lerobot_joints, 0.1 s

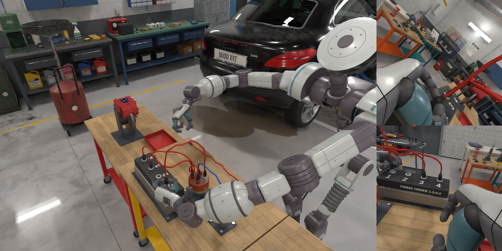R joints 53 75 -29 98 92 -52 14, 701 -475 186, -3 40 -92, 100 7 0, 16, tips 24 33 133, 26 84 135, 9 55 93. L joints 105 7 -124 35 38 51 144, 928 -147 165, -38 -91 -17, -92 38 0, 3, tips 26 -42 133, 27 -74 134, 9 -56 78. Torso joints 469. Base. Camera 1141 715 1009, -31 -79 -52, -92 39 -4
{"right_j1.pos": 52.9, "right_j2.pos": 75.3, "right_j3.pos": -28.6, "right_j4.pos": 98.1, "right_j5.pos": 92.3, "right_j6.pos": -51.9, "right_j7.pos": 13.6, "right_grip.pos": 14, "right_thumb_x.pos": 24.3, "right_thumb_y.pos": 32.6, "right_thumb_z.pos": 133.3, "right_index_x.pos": 25.7, "right_index_y.pos": 84.1, "right_index_z.pos": 135.2, "right_middle_x.pos": 8.8, "right_middle_y.pos": 54.8, "right_middle_z.pos": 92.6, "left_j1.pos": 104.6, "left_j2.pos": 7.1, "left_j3.pos": -124.2, "left_j4.pos": 35.3, "left_j5.pos": 37.8, "left_j6.pos": 51.5, "left_j7.pos": 144.4, "left_grip.pos": 2, "left_thumb_x.pos": 26.2, "left_thumb_y.pos": -41.6, "left_thumb_z.pos": 132.6, "left_index_x.pos": 27.3, "left_index_y.pos": -73.5, "left_index_z.pos": 133.6, "left_middle_x.pos": 8.9, "left_middle_y.pos": -55.8, "left_middle_z.pos": 78.2, "t1.pos": 469.3, "forward.pos": 0.0, "left.pos": 0.0, "turn_left.pos": 0.0}

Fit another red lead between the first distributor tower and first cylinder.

{"right_j1.pos": 53.1, "right_j2.pos": 75.1, "right_j3.pos": -28.6, "right_j4.pos": 97.9, "right_j5.pos": 92.1, "right_j6.pos": -52.1, "right_j7.pos": 13.6, "right_grip.pos": 14, "right_thumb_x.pos": 24.5, "right_thumb_y.pos": 32.4, "right_thumb_z.pos": 133.2, "right_index_x.pos": 25.4, "right_index_y.pos": 84.6, "right_index_z.pos": 134.8, "right_middle_x.pos": 8.8, "right_middle_y.pos": 54.8, "right_middle_z.pos": 92.7, "left_j1.pos": 105.6, "left_j2.pos": 7.9, "left_j3.pos": -123.5, "left_j4.pos": 37.1, "left_j5.pos": 32.5, "left_j6.pos": 48.1, "left_j7.pos": 144.9, "left_grip.pos": 0, "left_thumb_x.pos": 29.9, "left_thumb_y.pos": -65.6, "left_thumb_z.pos": 120.5, "left_index_x.pos": 31.9, "left_index_y.pos": -50.8, "left_index_z.pos": 119.2, "left_middle_x.pos": 8.8, "left_middle_y.pos": -55.9, "left_middle_z.pos": 78.1, "t1.pos": 469.1, "forward.pos": -0.1, "left.pos": -0.1, "turn_left.pos": 0.0}
